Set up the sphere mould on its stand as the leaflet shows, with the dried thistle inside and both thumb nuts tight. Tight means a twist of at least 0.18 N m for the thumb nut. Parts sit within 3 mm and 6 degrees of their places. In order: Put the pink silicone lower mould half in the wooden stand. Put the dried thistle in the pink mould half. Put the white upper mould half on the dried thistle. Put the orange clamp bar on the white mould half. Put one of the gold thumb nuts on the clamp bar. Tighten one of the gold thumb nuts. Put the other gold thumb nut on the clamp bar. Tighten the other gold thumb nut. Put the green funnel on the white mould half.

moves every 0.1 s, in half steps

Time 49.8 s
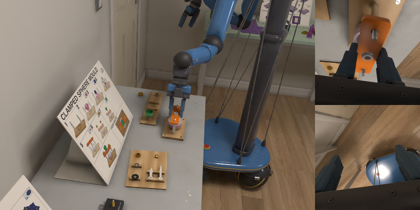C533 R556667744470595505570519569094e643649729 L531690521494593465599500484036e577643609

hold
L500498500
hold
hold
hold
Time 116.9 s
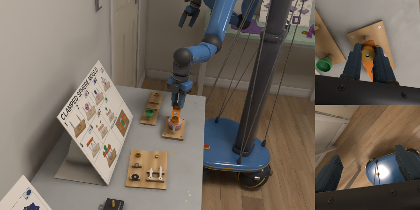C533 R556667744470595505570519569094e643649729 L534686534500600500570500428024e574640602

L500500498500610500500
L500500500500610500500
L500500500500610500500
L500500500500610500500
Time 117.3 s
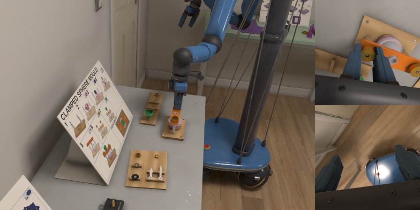C533 R556667744470595505570519569094e643649729 L534686534500600500494500400024e574640602

L500500500500612500500
L500500498500612500500
L500500498500610500500
L500500498500610500500
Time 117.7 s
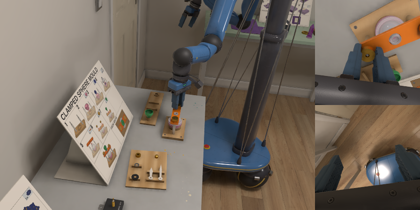C533 R556667744470595505570519569094e643649729 L534686534500600500421500438024e574640602

L500500500500610500500
L500502500500610500500
L500502500500604500510
L500500498500574500506
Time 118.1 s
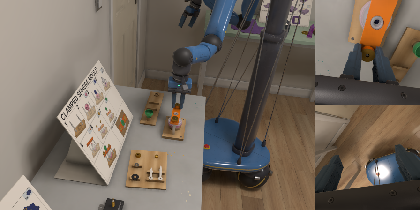C533 R556667744470595505570519569094e643649729 L534686534500600500401500515024e574640602

L500500498500538500509
L500500498500514500500
hold
L500500500
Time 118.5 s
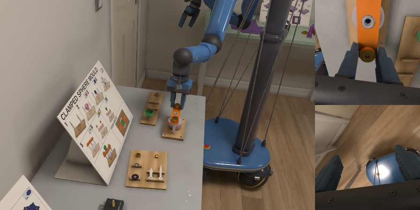C533 R556667744470595505570519569094e643649729 L534687533500600500405500532033e574640602

hold
hold
hold
L500500500500454500500
L500500500500408500500
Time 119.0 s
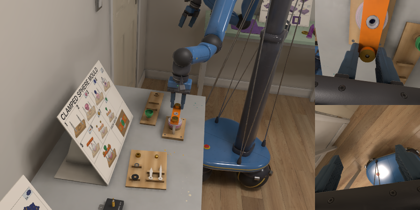C533 R556667744470595505570519569094e643649729 L534687534500600500400500509033e574640602

L500500500500392500500
L500500500500390500500
L502500500500388500500
L502498500500390500500
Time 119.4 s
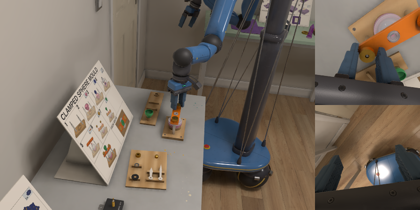C533 R556667744470595505570519569094e643649729 L534687534500600500427500432033e574640602

L500498500500390500500
L500500500500390500500
L500500500500390500500
L500500500500390500500
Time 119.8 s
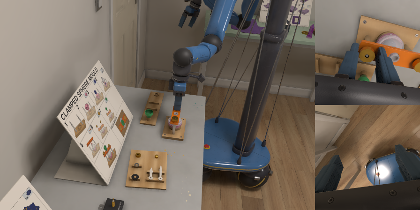C533 R556667744470595505570519569094e643649729 L534687534500600500501500400033e574640602

L500500500500390500500
L500500500500390500500
L500498500500390500500
L500498500500390500500
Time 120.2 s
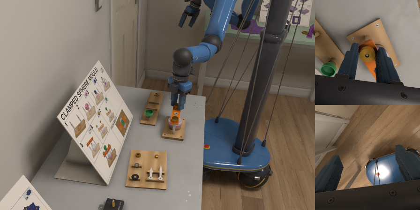C533 R556667744470595505570519569094e643649729 L534687534500600500575500434033e574640602

L500500500500390500500
L500500500500390500500
L500500500500390500500
L500498500500390500500
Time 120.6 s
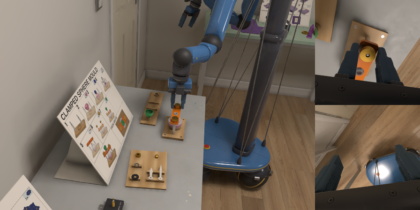C533 R556667744470595505570519569094e643649729 L534687534500600500599500511033e574640602

L500498500500390500500
L500500500500390500500
L502500500500390500500
L502500500500390502500
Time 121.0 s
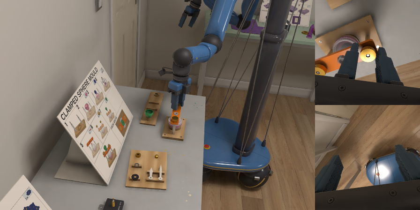C533 R556667744470595505570519569094e643649729 L534687534500600500558500581033e574640602

L500500500500390500500
L500500500500390500500
L500498500500390500500
L500500502500396500494
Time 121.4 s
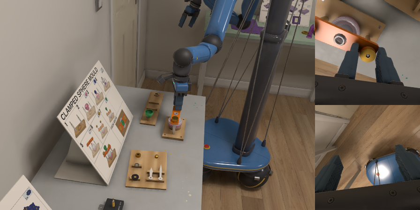C533 R556667744470595505570519569094e643649729 L534687534500600500479500598033e574640602

L500500500500426500500
L500500500500462500494
L500498500500486500500
L500498500500496500494
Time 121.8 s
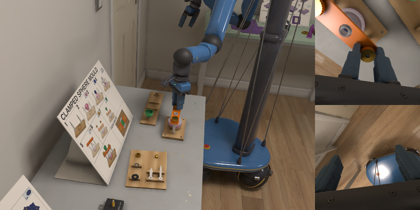C533 R556667744470595505570519569094e643649729 L534687534500600500454500589024e574640602

hold
L500500500500500500494
hold
L500500500500502500494
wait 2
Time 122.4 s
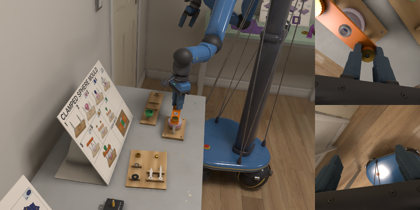C533 R556667744470595505570519569094e643649729 L533687534500600500454500589024e574640602

L500500500500546500500
L500500500500592500500
L500500500500608500500
L500500498500610500500
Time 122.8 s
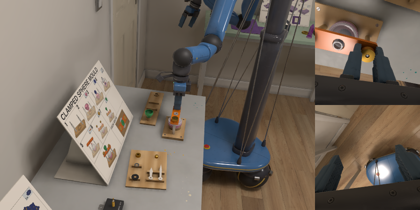C533 R556667744470595505570519569094e643649729 L533687534500600500518500598024e574640602

L500500498500610500500
L500500498500610500500
L500500498500610500500
L500500498500610500500
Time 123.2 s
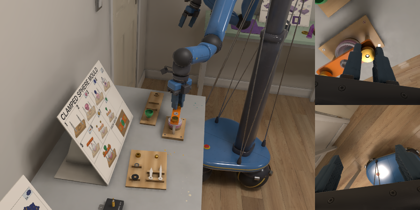C533 R556667744470595505570519569094e643649729 L534687534500600500585500553024e574640602

L500500498500610500500
L500500498500610502500
L500500498500610502500
L500500498500610500500
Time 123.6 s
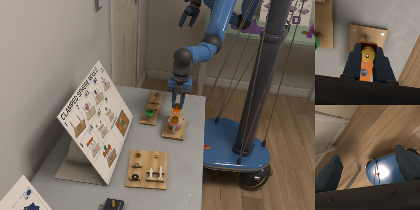C533 R556667744470595505570519569094e643649729 L534687534500600500596500472024e574640602

L500500498500610500500
L500500498500610500500
L500500498500610500500
L500500498500610500500
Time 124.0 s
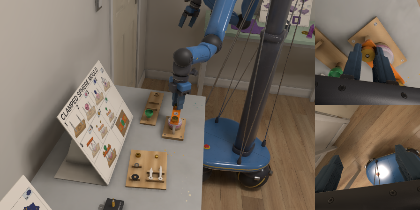C533 R556667744470595505570519569094e643649729 L534687534500600500544500410024e574640602

L500500498500610500500
L500500500500610500500
L500500500500610500500
L500500500500610500500
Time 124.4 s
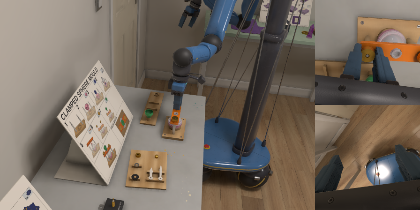C533 R556667744470595505570519569094e643649729 L534687534500600500463500407024e574640602

L500500498500610500500
L500500498500610502500
L500500498500612502500
L500500500500610500500
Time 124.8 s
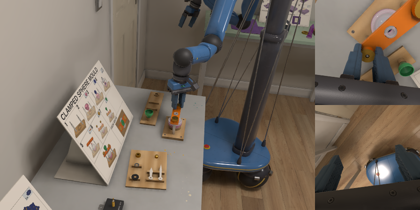C533 R556667744470595505570519569094e643649729 L534687534500600500406500465023e574640602

L500500500500610500500
L500500500500604500510
L500500500500574500506
L500500500500538500510
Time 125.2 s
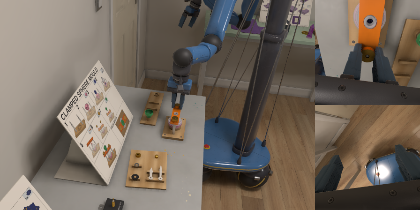C533 R556667744470595505570519569094e643649729 L534687534500600500404500529023e574640602

L500500500500514500500
hold
hold
hold
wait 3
